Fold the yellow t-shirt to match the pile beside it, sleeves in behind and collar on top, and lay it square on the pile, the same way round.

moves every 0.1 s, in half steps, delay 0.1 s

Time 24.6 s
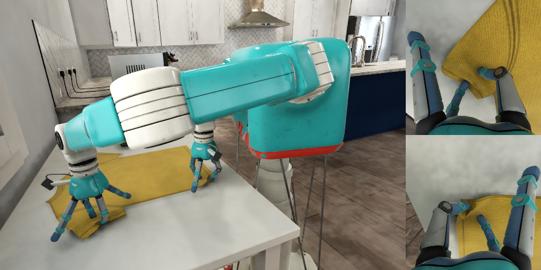C518 R498590413500600500407500537023t500482623i594500610m500518623r406500610e475531482 L429589371500600500421500561024t500518623i594500611m500480623r406500611e483514326

R493502504t500503500m500496500 L497504504t500496501m500504501
R493504504t500503501m500496501 L497504502t500496501m500504501
R493504504t500503501m500496501 L497504502t500496500m500504500
Rt500503501m500496501 L497504502t500495500m500505500
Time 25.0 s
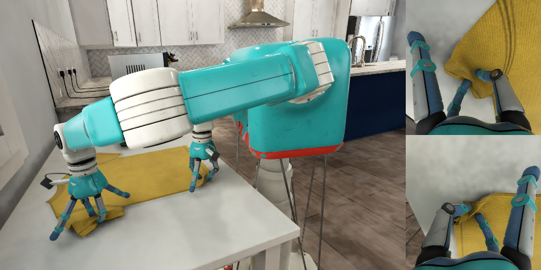C518 R496590413499600500407500537014t500486622i594500610m500513623r406500610e475531483 L428589372500600500421499561015t500512623i594500611m500484623r406500611e482514327

R497504502t500504500m500495500 Lt500495500m500504500
Rt500504500m500495500 L502504499t500496500m500504500
Rt500504500m500495500 Lt500495500m500504500
R501502502t500504500m500495500 Lt500495500m500505500
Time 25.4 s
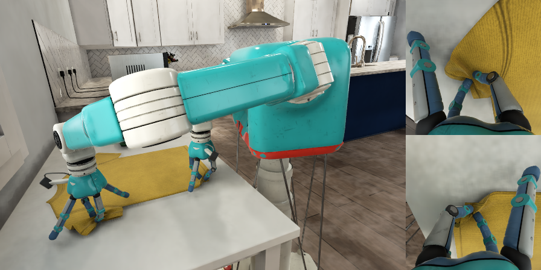C518 R496589414499600500407499537003t500491623i594500610m500508623r406500610e475531483 L428589372500600500421499561005t500507623i594500611m500489623r406500611e482514328

Rt500505500m500501500 L502506499t500499500
Rt500507496i502500498m500489494r498500498 Lt500487492i501500499m500518489r499500499
Rt500519487i499500500m500472479r501500500 Lt500476481i499500501m500533473r501500501
Rt500528477i497500503m500460462r503500503 L502506499t500468471i496500503m500540458r504500503
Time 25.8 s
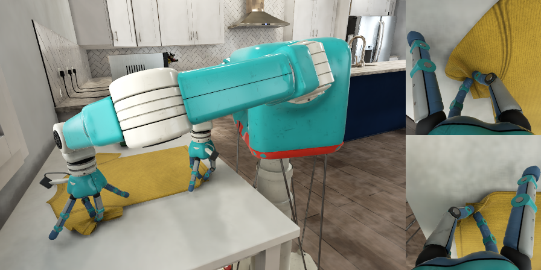C518 R496589414499600500407499537002t500493623i594500611m500507624r406500611e474531483 L428589372499600500421499561001t500505624i594500611m500491623r407500611e482514328

Rt500530474i495500504m500459457r505500504 L503504498t500469472i495500504m500540460r505500504
Ri495500503r505500503 Li494500504m500539460r505500504
Ri496500503r504500503 Li494500504r506500504
Rt500530474i495500503r505500503 Li495500503r504500503
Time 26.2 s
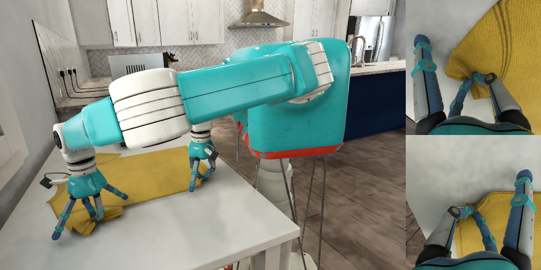C518 R496589414499600500407500537000t500493623i588500615m500506623r412500615e474531483 L428589372500600500421499561000t500505623i588500616m500491623r412500615e482514328

Ri494500504r506500504 Li494500503
Ri496500503r504500503 Li494500503r503500502
Ri496500502r504500502 Li494500503r501500501
R500502500500502500500i499500501r501500501 L502502499499502498500i494500503
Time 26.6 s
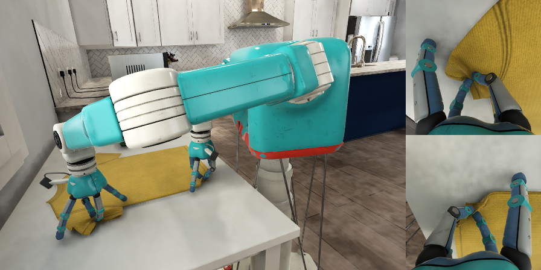C518 R496589414499600500407500537000t500493623i583500619m500506623r417500619e474531483 L428589372499600500421499561000t500505623i581500619m500491623r416500618e482514328

R501498502501506497500 L503494501499504498500
R501494502501512497500i499500500r501500500 L502486503499506498500
R499490503500514500500i502500499r498500499 L500478504499508498500
R500488504500516500500i502500499r498500499 L499472507500510500500
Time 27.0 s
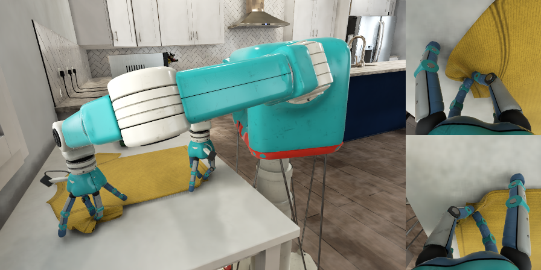C518 R495589414501600500410501543000t500493623i581500620m500506623r419500620e474531484 L428588373501600500423501564000t500505623i576500622m500491623r416500618e482514328

R500486504500518500500i499500500r501500500 L497470511500512500500
R500486504501518502500i501500499r499500499 L496468514500514500500
R499486507501518502500i501500499r499500499 L497468515500514500500
R500486509500520500500i498500501r502500501 L496470518500512500500
